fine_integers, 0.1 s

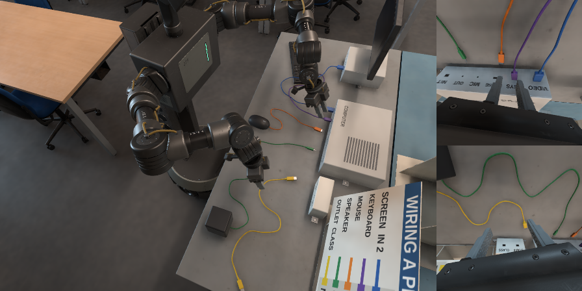R 585 -285 992, 23 12 -97, -47 88 0, 75. L 671 134 938, 50 -5 -86, 11 99 0, 29. Base. Camera 735 -666 1868, -34 40 -85, 85 52 -10
58502,-28514,99249,-7055,28013,931,7471,67141,13376,93837,1445,26103,-367,2944,0,0,0

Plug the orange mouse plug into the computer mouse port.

58465,-28541,99256,-7051,28010,925,7427,65576,12207,94317,2243,26056,-582,2456,-3,0,2
